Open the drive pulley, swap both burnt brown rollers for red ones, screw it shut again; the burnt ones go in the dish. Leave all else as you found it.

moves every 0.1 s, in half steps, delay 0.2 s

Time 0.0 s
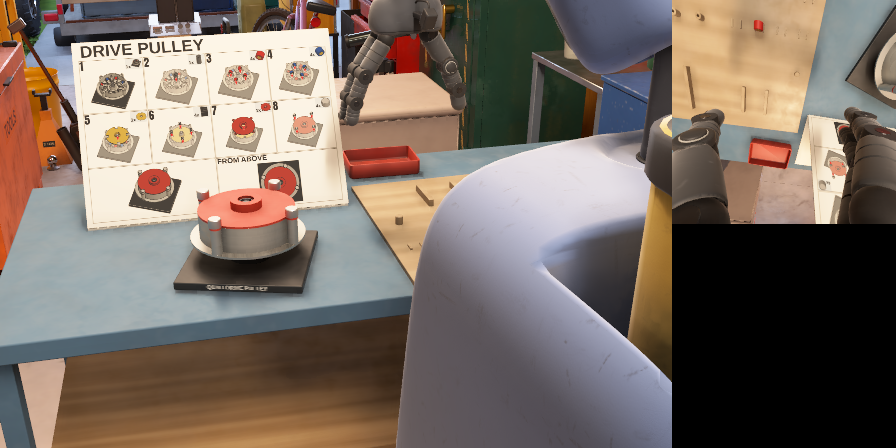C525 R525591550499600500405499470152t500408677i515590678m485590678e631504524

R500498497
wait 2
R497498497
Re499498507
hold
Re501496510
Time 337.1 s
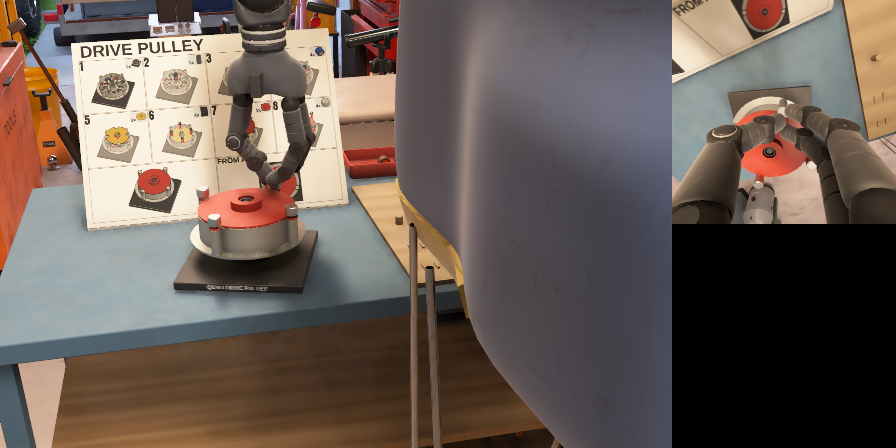C525 R475607522500600500594500467000t500491675i515510677m485505676e564464544

R496502501500592500500e505536507
R496502501500592498500e501524504
R497502504500598498500
R499502504500604500500e514540511
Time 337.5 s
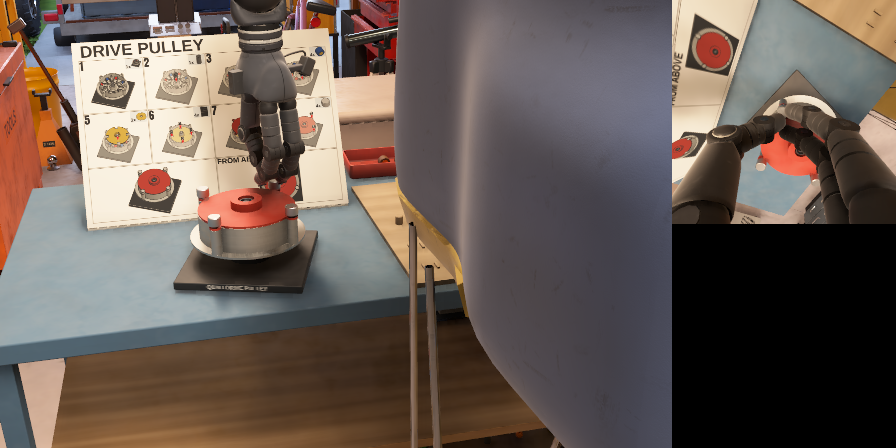C525 R474607523499600500549500413000t500491675i515510677m485504675e567472546

R501502504502604500500
R503502505502604500500
R504502503500606498500
R506502501500606498500e514544509
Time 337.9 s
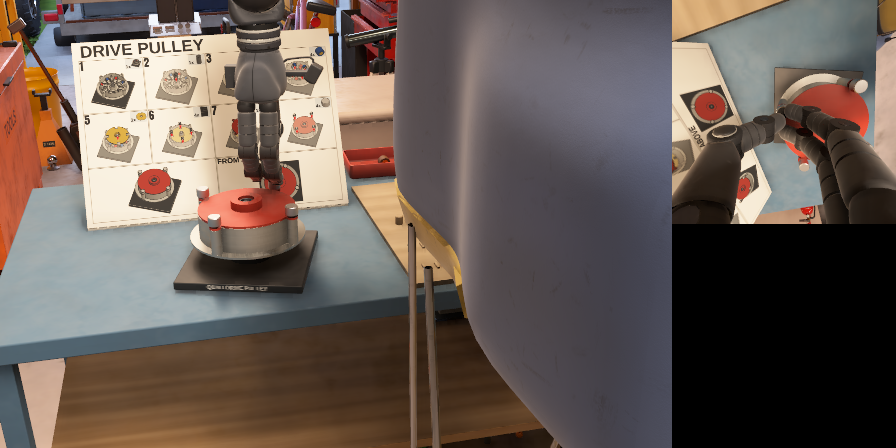C525 R473607524500600500479500402000t500491675i515510677m485504675e569478548

R506502499500604500500
R508502500500602500500
R509502498500600498500e511536506
R507502495500600498500e507532504
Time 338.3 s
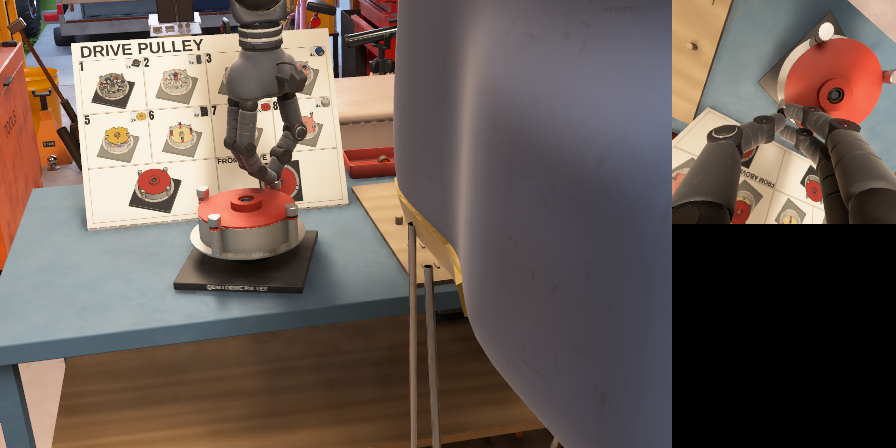C525 R474607526499600500417500444000t500491675i515510677m485504675e573487550

R507502493500600498500
R507502493500600498500
R506502493500600498500e506536501
R506502493500588500500e510530502
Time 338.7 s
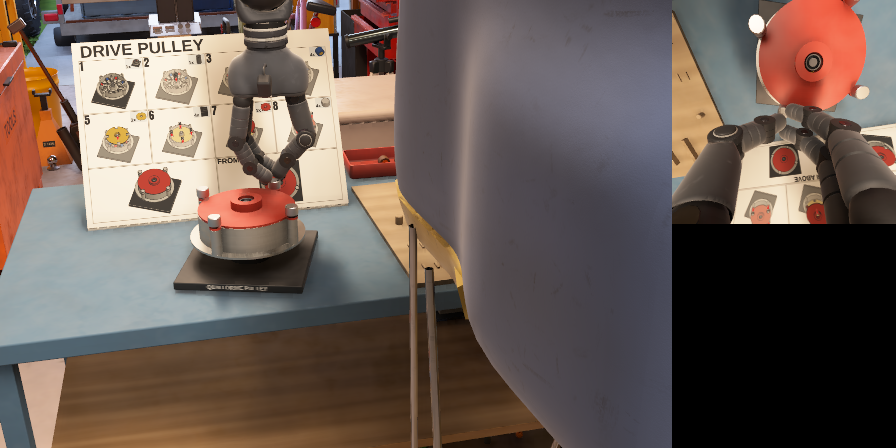C525 R476607526500600500401500514000t500492675i515511677m485504675e576494551

R503502495500552500500e506518501
hold
hold
hold
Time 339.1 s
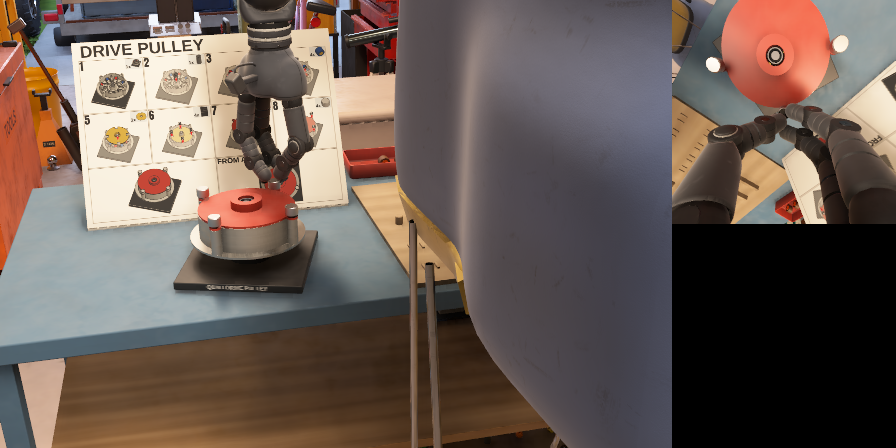C525 R477607526499600500425500566000t500492674i515511677m485504675e578499552

R499500496t500507497e496492499
R499500496500494498500t500503499i500494498m500501500e492474498
R498498498500474498500t500497501i500499500m500506502e488472498
R496498497500452500500t500494502i500502501m500508503
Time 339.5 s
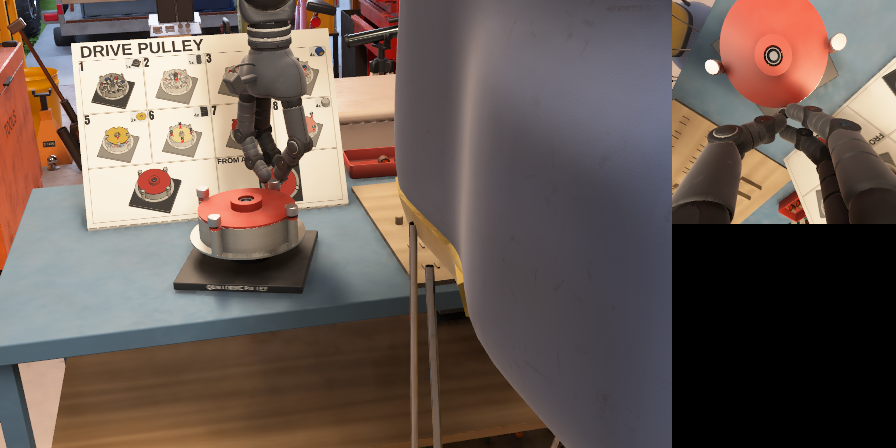C525 R477607526500600500426500567000t500492674i515511678m485504675e578498552

R494498499500428500500t500493502
R494500499500410500500
R492496498500402500500t500498501i500501500
R493498496500400500500e487466495
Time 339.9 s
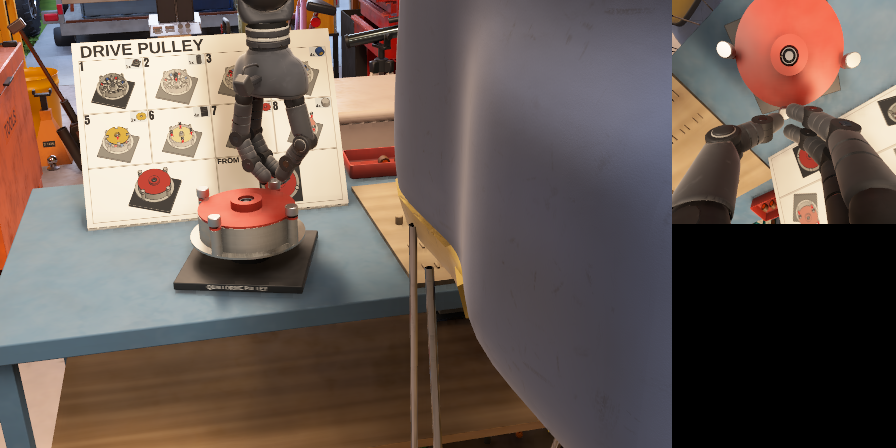C525 R476607526500600500408500539002t500487676i515512678m485511678e576493551

R491498494500398500500e481462492
R491496494500398500500e483464493
R493498493498398500500e487468493
R495496495498398500500
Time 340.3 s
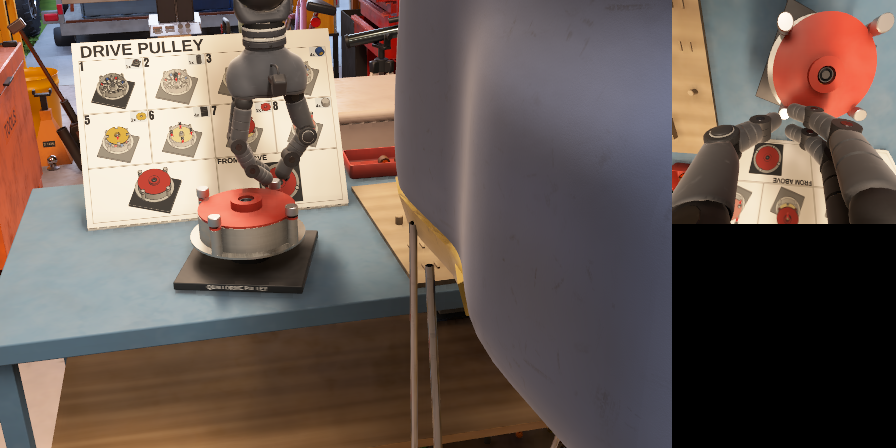C525 R475607526500600500405500468005t500485677i515513678m485512678e573485550

R496498491498398500500
R496498491500398500500e486464491
R498498489500398500500e482462488
R500496490500398500500e486462489
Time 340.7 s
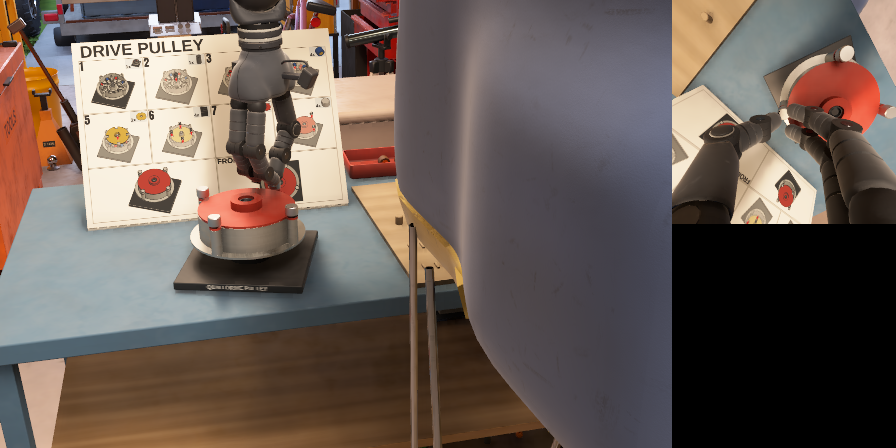C525 R474607525500600500453500412005t500485677i515513678m485512678e569478548

R500498490498398500500e488464489
R500498490498398500500t500501500e484460487
R504498493500398500500e483460484
R506498493500398502500e487460485
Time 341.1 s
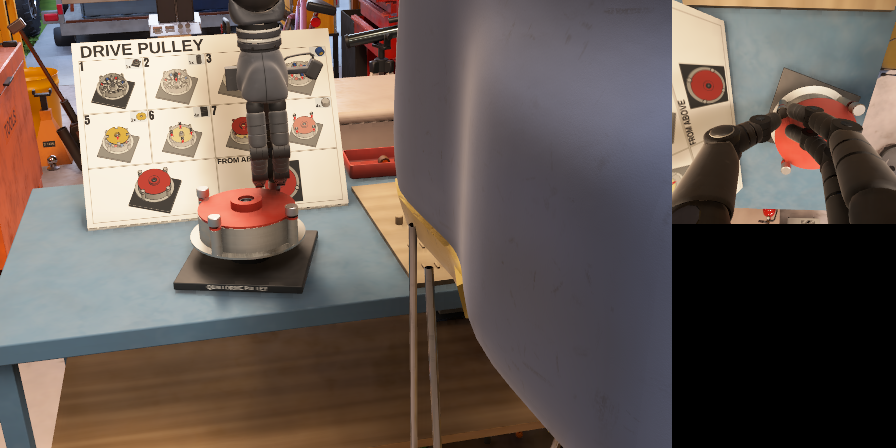C525 R474607523500600500527500404005t500485677i515513678m485512678e566469545

R506498493498398502500t500501499
R505496495498398500500
R505496497500398500500
R507498497500398500500e480458478
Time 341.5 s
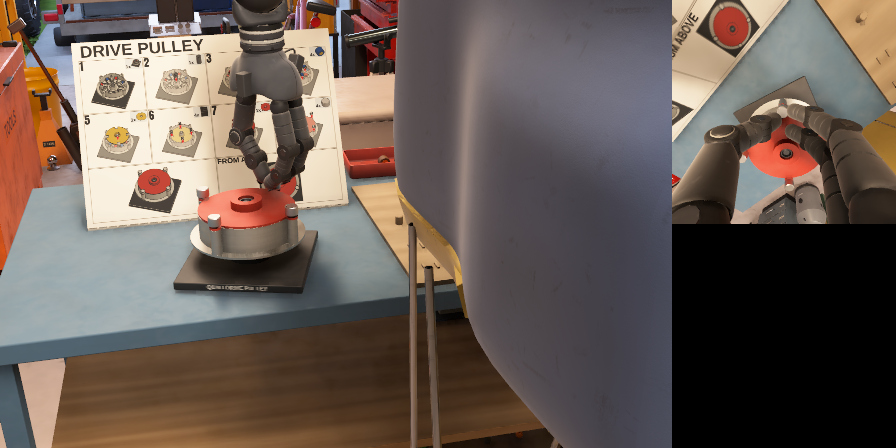C525 R475607522500600500585500448005t500486677i515513678m485512678e562460542

R506498499500398500500
R504498501498398500500
R504498501498398500500
R505496503500398500500e479460473
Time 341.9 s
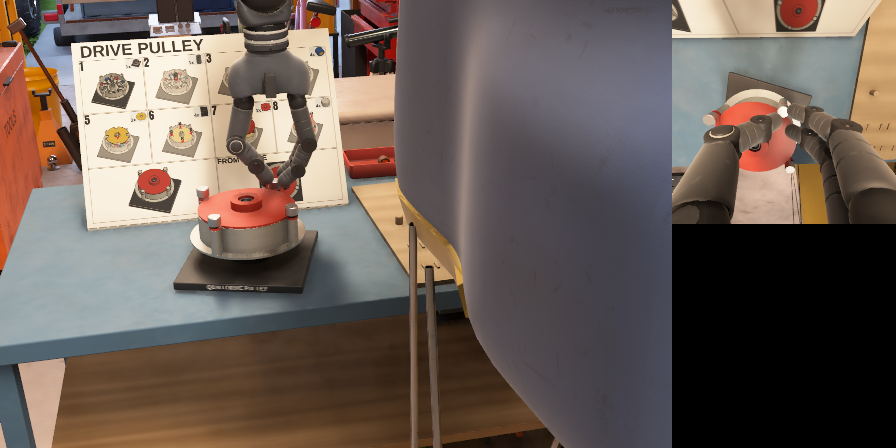C525 R476607522500600501598500521004t500486676i515513678m485512678e558450537

R505496503500398500500
R501496504498398500500e472464468
R499500504498396500500
R499500506500394500500
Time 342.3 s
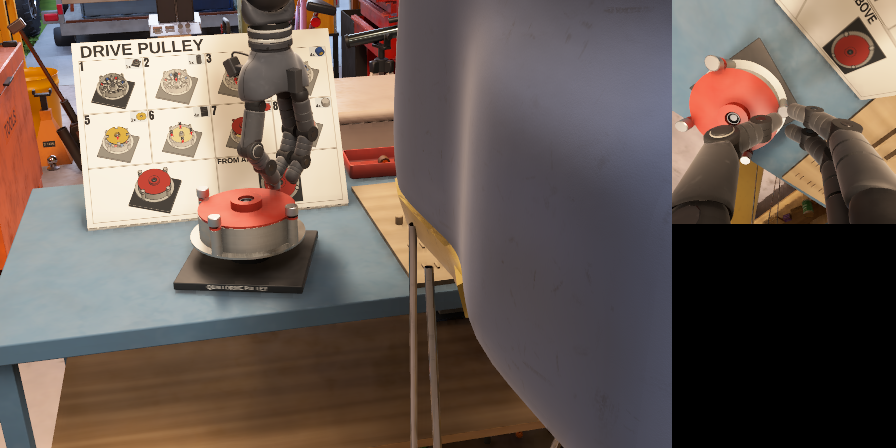C525 R478607523500600500557499582004t500486676i515513678m485512678e553442531

R499500506500394500500
R499500504498406500500e466476465
R498498502498446500500i500499500
R498498498500482500500
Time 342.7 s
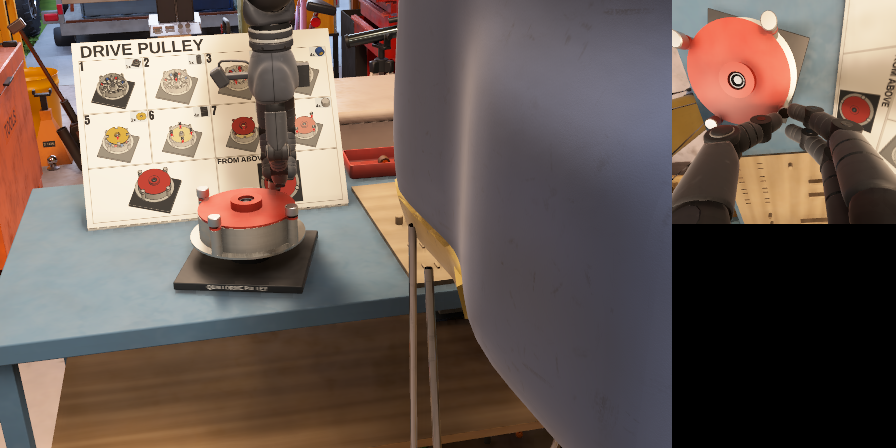C525 R478607524500600500483500599004t500486676i515514678m485512678e546434523

R500498498
hold
Rt500504501m500494500
R500498498500502500500e509514514
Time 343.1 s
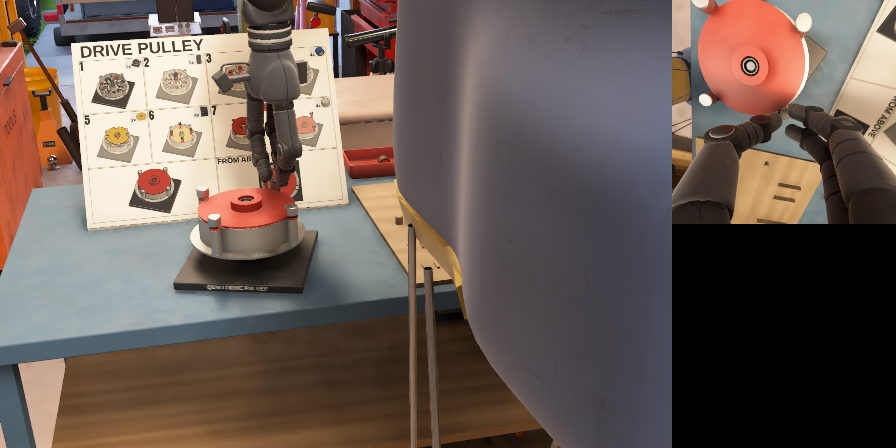C525 R477607524500600500459500591004t500486676i515513678m485512678e544432520

R501498496500508500500t500500499i500498499m500499499e516520522
R501500496500522500500t500503497i500495498m500499498
R501500496500540500500
R500500492500570500500t500504499i500494499m500497499
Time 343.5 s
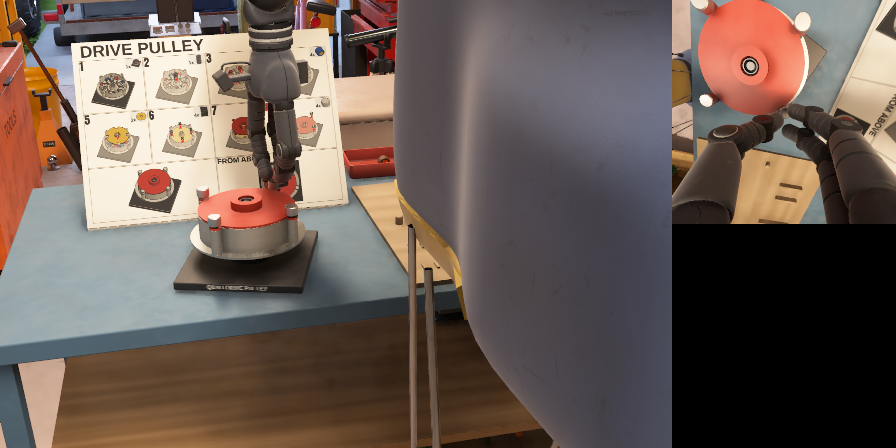C525 R477607524500600500462500592000t500488677i515513678m485508678e546433522

R500500490502592500500
R500500490502602500500t500502500
R500500490500604500500t500503499i500495498e525544536
R498502489500604498500m500498499
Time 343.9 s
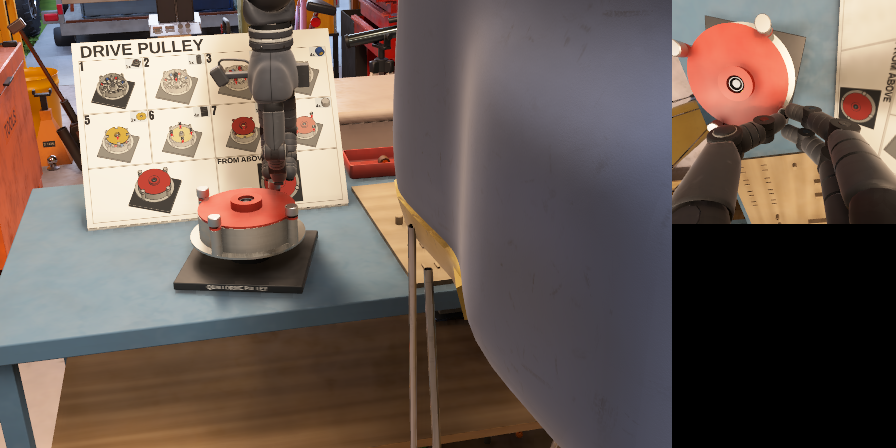C525 R477607524500600500508500600000t500491675i515511678m485507677e551438528

R496502489500604498500t500504498i500494497m500497499
R496502489500604500500t500505498
R496502491500604500500t500506498i500493498m500497499e519550526
R494502491500604498500t500507497i500493497m500496498
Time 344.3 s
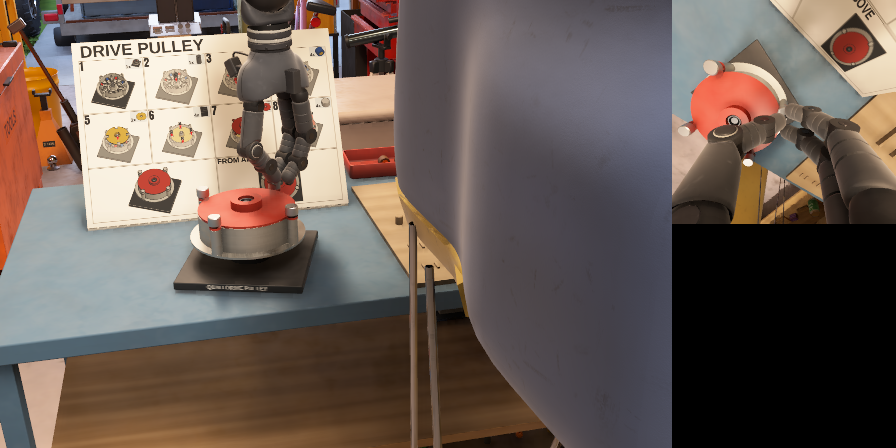C525 R477607522500600500575500567000t500491675i515510678m485506676e557447535

R491502492500604498500i500492497
R491502494500604500500t500508496m500496498
R493502496500604500500t500509496i500491496m500496498e513550519
R493502496500604498500i500490496m500495498
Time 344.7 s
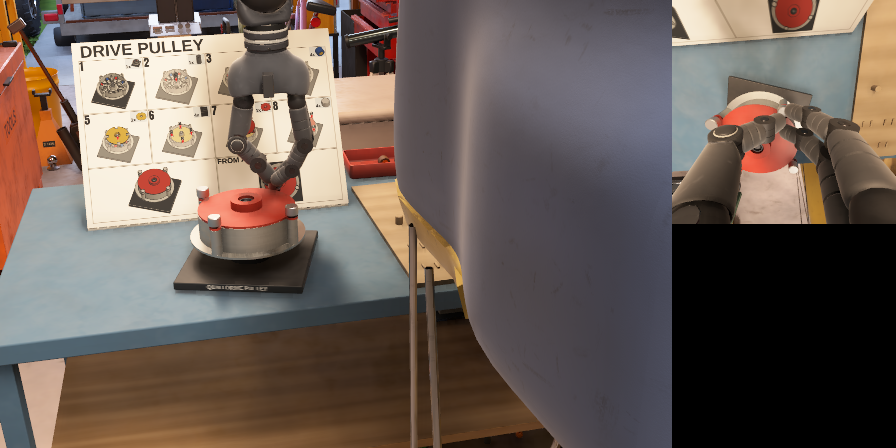C525 R476607522500600500600500496000t500491675i515510678m485504676e561456540

R492502498500604498500t500510495
R494502501500604500500
R496502501500604500500e513548515
R498502502500604500500
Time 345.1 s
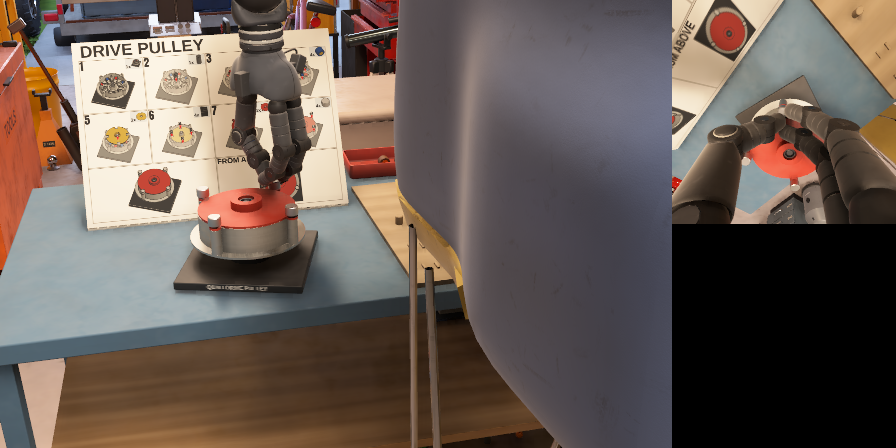C525 R474607522500600500570500428000t500491675i515510678m485504676e565466544

R498502502500604500500
R499502504500604498500e510548510
R501502504500604498500
R502502502502604500500
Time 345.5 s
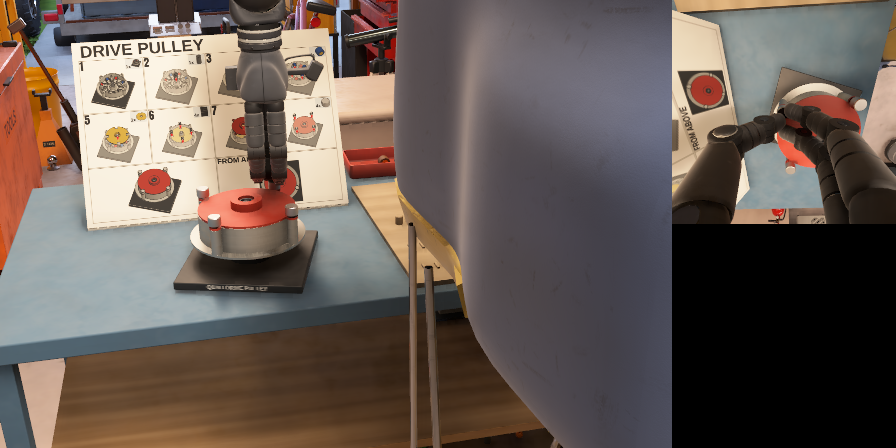C525 R473607524500600500501500400000t500491675i515509678m485503676e569475547

R504502501502604500500e516544509
R506502501500604498500
R506502499500602498500
R506502499500600498500e513538507
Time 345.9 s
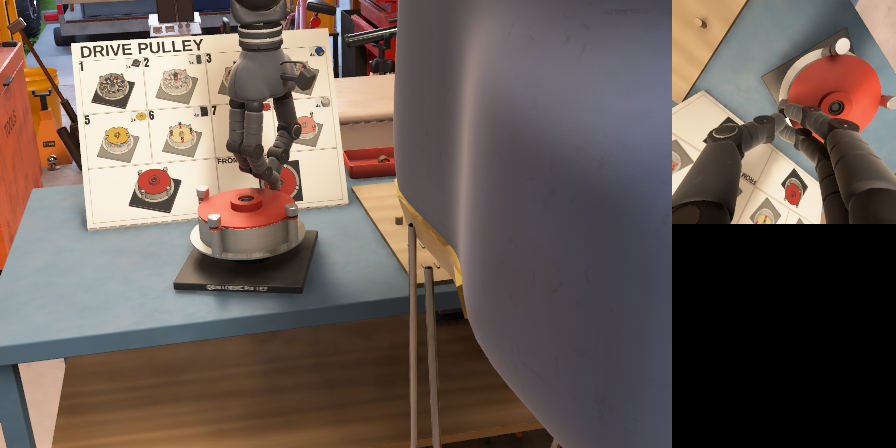C525 R474607525499600500432500427000t500491675i515510678m485503676e572483549

R507502497500600500500
R507502495502600498500
R507502495502598498500
R507502493500598498500e510530502
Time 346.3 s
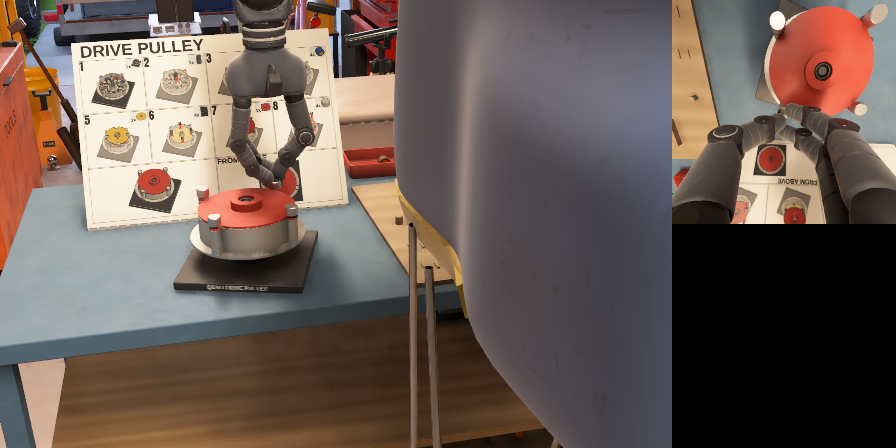C525 R475607526499600500400499493000t500491675i515510678m485503676e575491551

R506502493500592500500e510528502
R503502495500560498500e504518501
hold
R501502496
